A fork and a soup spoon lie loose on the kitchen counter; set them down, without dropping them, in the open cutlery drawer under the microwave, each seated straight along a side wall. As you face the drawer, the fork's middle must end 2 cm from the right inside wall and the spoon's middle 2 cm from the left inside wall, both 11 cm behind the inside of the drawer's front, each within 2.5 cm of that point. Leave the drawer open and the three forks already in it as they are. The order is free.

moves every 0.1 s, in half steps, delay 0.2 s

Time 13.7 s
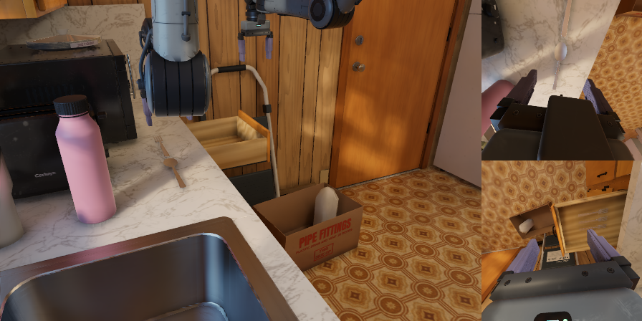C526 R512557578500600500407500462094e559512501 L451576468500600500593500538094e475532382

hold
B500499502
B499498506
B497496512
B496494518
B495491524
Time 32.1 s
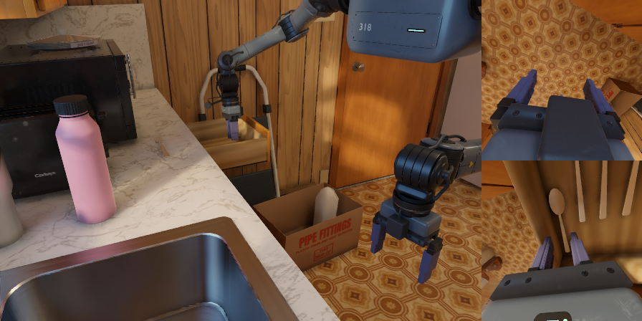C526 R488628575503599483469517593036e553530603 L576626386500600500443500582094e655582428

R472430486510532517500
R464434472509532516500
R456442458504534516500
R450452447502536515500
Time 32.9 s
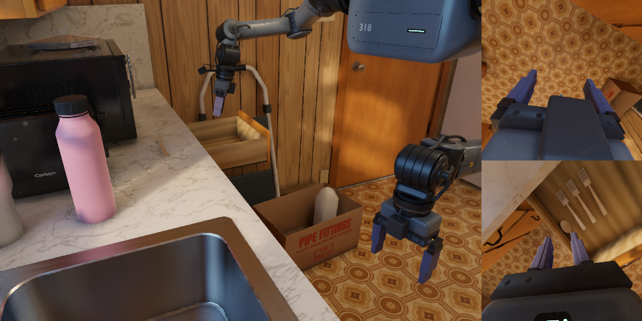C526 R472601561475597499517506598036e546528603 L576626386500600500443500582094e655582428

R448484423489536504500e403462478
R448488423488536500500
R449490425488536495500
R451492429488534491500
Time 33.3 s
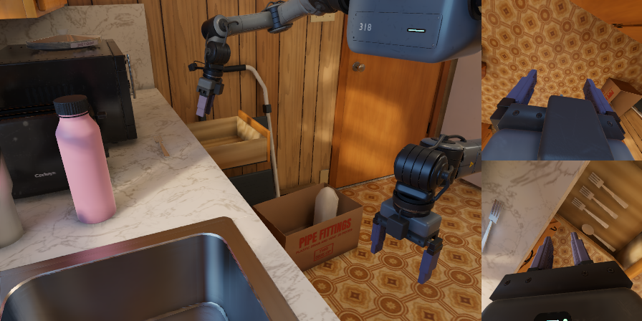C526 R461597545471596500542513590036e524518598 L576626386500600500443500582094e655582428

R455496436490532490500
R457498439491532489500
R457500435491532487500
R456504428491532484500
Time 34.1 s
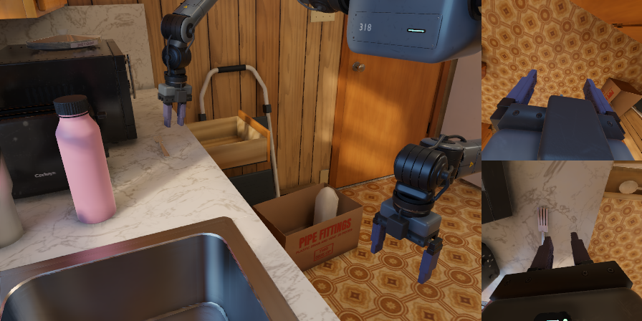C526 R440597514489599499583510556036e485482557 L576626386500600500443500582094e655582428

R483530469501522490500e478508423
R490528482501514493500e487498434
R496522493500506496500e493494449
R497516499e498492467
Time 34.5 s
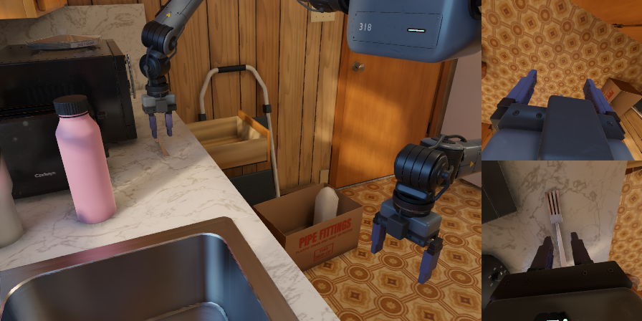C526 R435603505499600500592501539036e480482538 L576626386500600500443500582094e655582428

R498510501e500492479
R500504500
hold
R501502502
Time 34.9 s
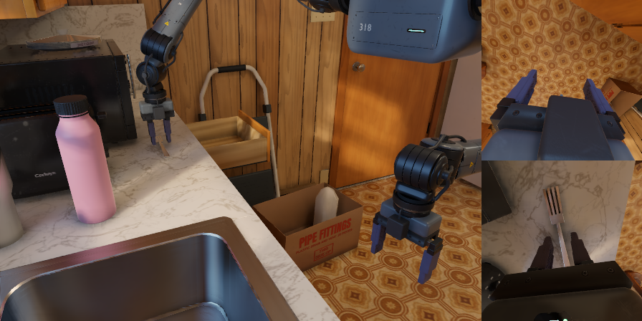C526 R434606504500600500593500538036e480481532 L576626386500600500443500582094e655582428

hold
hold
R501510493e499494469
R501516490e500486443
R502512492e501490452
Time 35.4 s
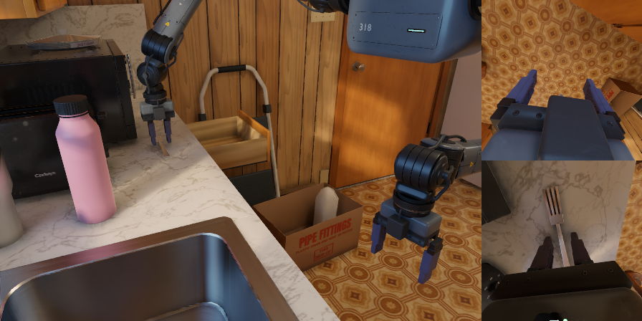C526 R434607505500600500593500538036e480480530 L576626386500600500443500582094e655582428

R503506501e502494478
hold
R500500500
hold
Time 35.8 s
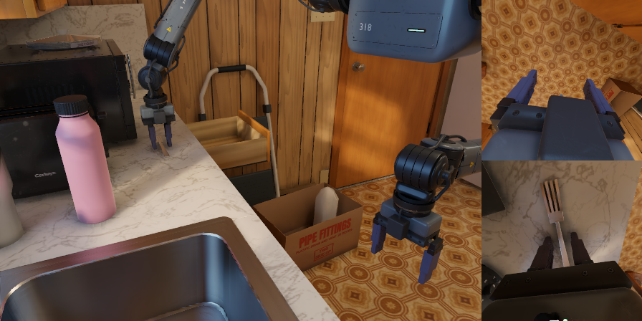C526 R435609504500600500593500538036e480479523 L576626386500600500443500582094e655582428

R500500500501500502464
R500500500
R500500500500500500500
hold
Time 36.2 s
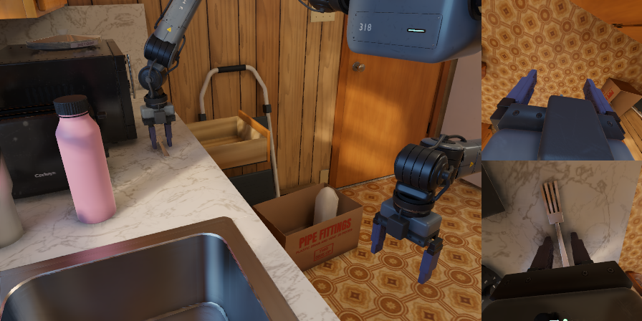C526 R435609504500600500593500538036e480479523 L576626386500600500443500582094e655582428

R500500500
hold
hold
hold
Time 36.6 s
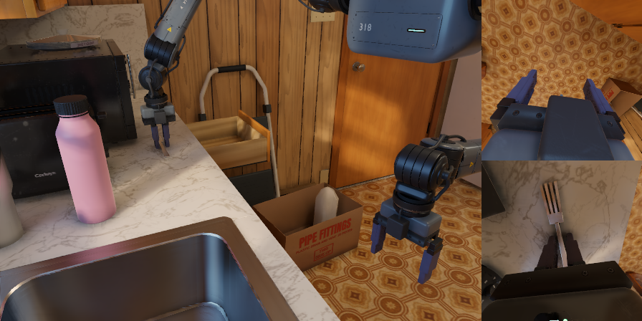C526 R435609503500600500593500538013e480479523 L576626386500600500443500582094e655582428

R499494498
R499484498e502494515
R498468501e504486528
R499456503e507478533
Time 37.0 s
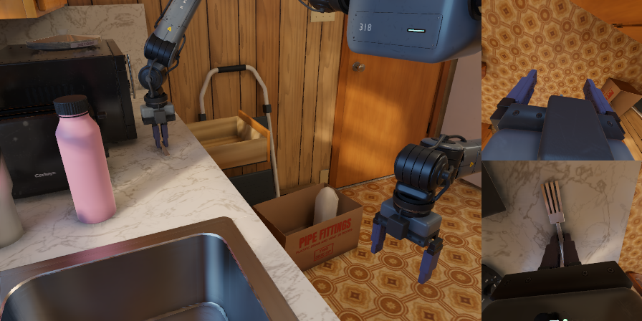C526 R435608503500600500593500538013e480478525 L576626386500600500443500582094e655582428

R500458500e507478526
R500470500e506486519
R501482497e502494512
hold
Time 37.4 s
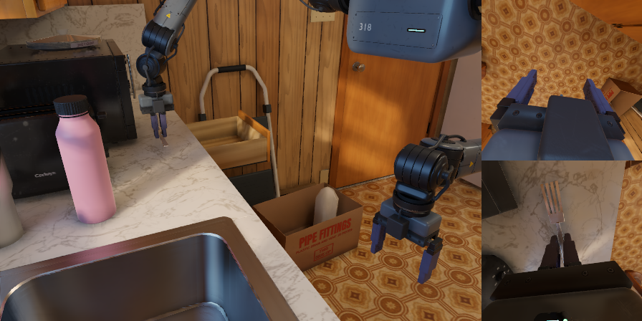C526 R434599503499600500593501538013e481474531 L576626386500600500443500582094e655582428

hold
R500500500
hold
R502498508499496503500
R506498524498492505500e505498538
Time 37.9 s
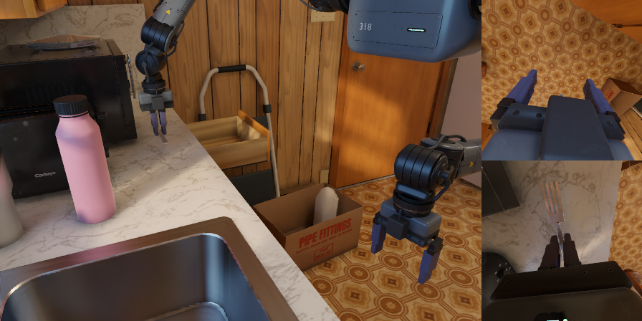C526 R435598503500600500593500538013e481473531 L576626386500600500443500582094e655582428

R509498545500486512500e511496560
R514496563501478518500
R517494573501474522500
R519496581503472521500
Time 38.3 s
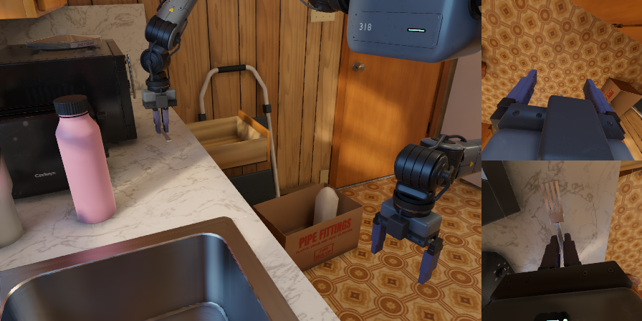C526 R436598510493600499589507546013e484471543 L576626386500600500443500582094e655582428

R521498584507472521500
R522498586512472521500e532478553
R523498590515470519500e531478544
R524500592518470515500e528480537
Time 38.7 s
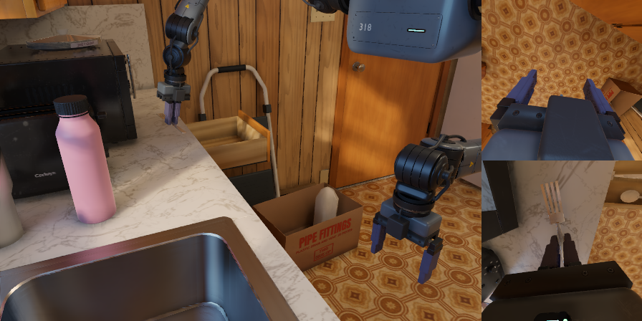C526 R441597528477597500575518564013e491467557 L576626386500600500443500582094e655582428

R525504594518472513500e522486527
R525506596522472511500e518486515
R526508597523472505500e511488508
R526510597526474502500e505492502
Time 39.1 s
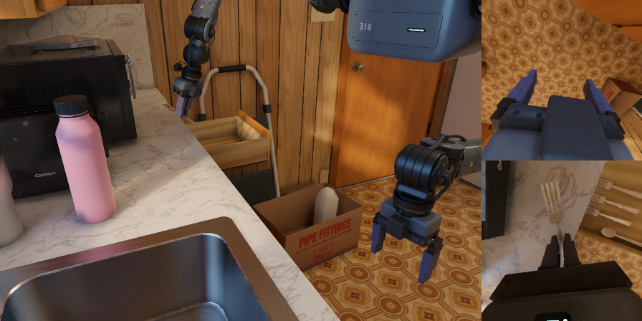C526 R446597549465594506556516581013e496463564 L576626386500600500443500582094e655582428

R528514596526474497500e499500498
R530518595525474491500e495508498
R530518595523474487500e492510498
R531522593522474486500e490516499
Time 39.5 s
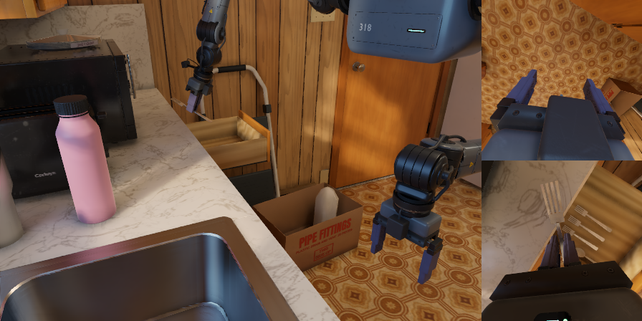C526 R452600570463592516538499592013e497463564 L576626386500600500443500582094e655582428

R531524593520472482500e489522501
R532526590516472480500e490528506
R531528588513474479500e491532509
R530530586511474478500e491538512
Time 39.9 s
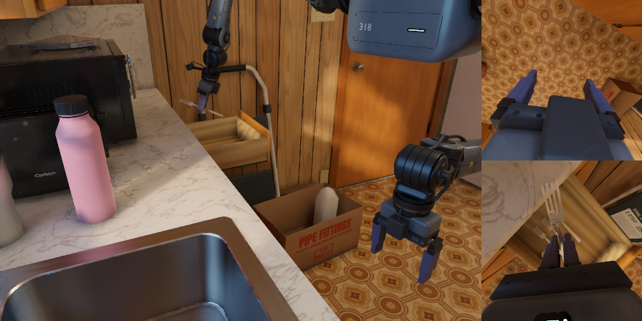C526 R459605591470593524516481597013e494468564 L576626386500600500443500582094e655582428

R529536582507472476500
R525544578505470477500
R520558569502470478500e517564555
R517570559497470479500e538572577
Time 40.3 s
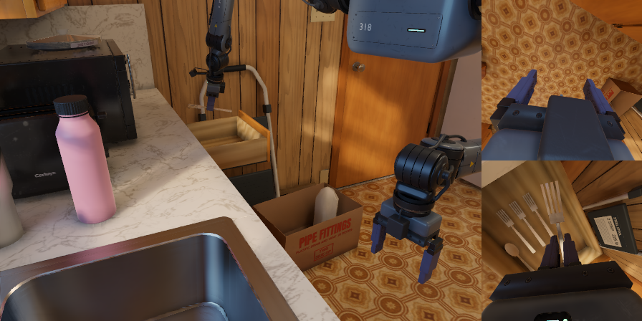C526 R465613610482595525491473596013e493478569 L576626386500600500443500582094e655582428

R512582546495474482500e555586586
R504592532496478489500e569604588
R498592522499486494500e587620580
R495582516e589630558
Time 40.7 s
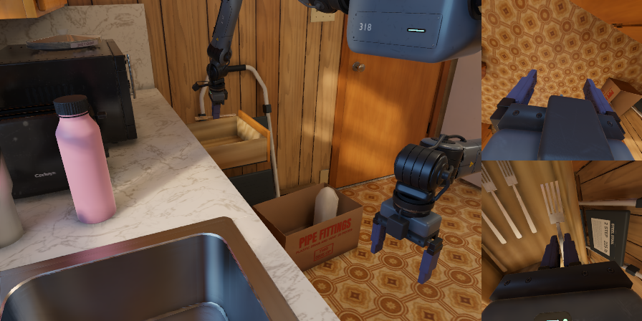C526 R468629622491598520468478592013e505497587 L576626386500600500443500582094e655582428

R497572511e573626528
R500560512e539598501
R495546503
R493528499
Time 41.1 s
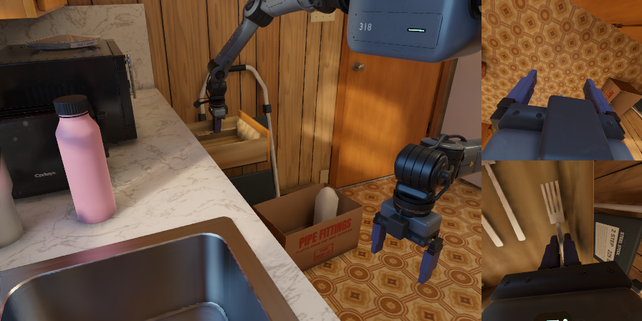C526 R468647626493598519464480591013e520524594 L576626386500600500443500582094e655582428

R497518502
R499512503
R498506501
hold
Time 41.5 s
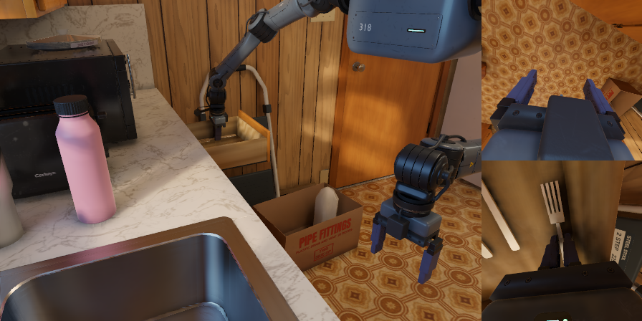C526 R468653626492598520464479591013e520530592 L576626386500600500443500582094e655582428

hold
R500502500500500500510
R500502500500500500508
hold
hold
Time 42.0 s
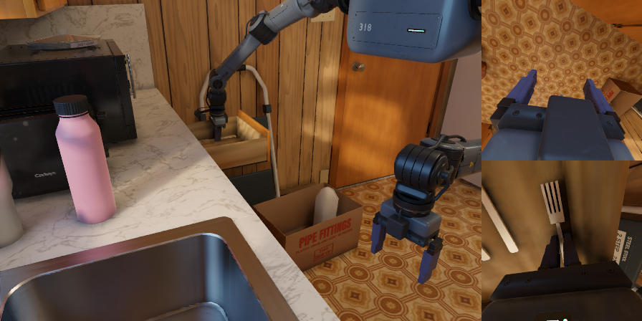C526 R467654626492598519464479591013e520531592 L576626386500600500443500582094e655582428

hold
R503502496
hold
R503488496
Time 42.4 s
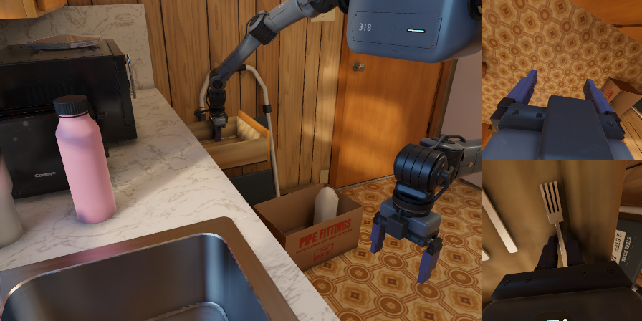C526 R467653626492598520464479591021e520531592 L576626386500600500443500582094e655582428

R503468494
R501440490497500499500
R504418482495500498500
R511408471491498496500e415348462 Le498500501
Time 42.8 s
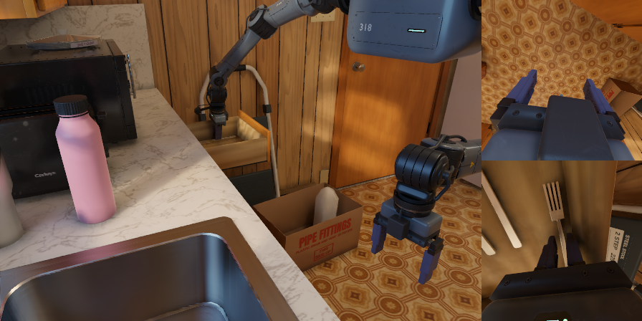C526 R468646625492598519464479591021e519520595 L576626386500600500443500582094e655582428

R522402458484498493540e414352440
R533386465482502492540
R538390474484502491540
R535416472484502493540
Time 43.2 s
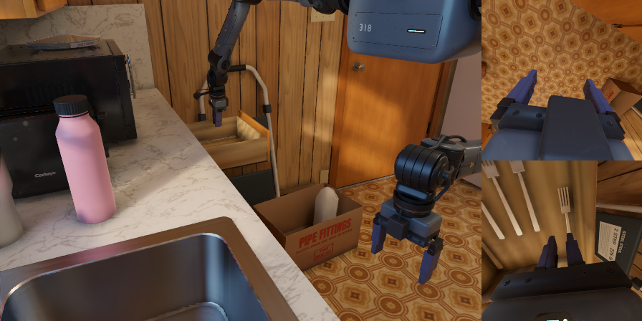C526 R471626617495599510462489592022e503490585 L576626386500600500443500582094e655582428

R527436471488500495540
R520454478491500496540
R513468486494500497529
R509484491
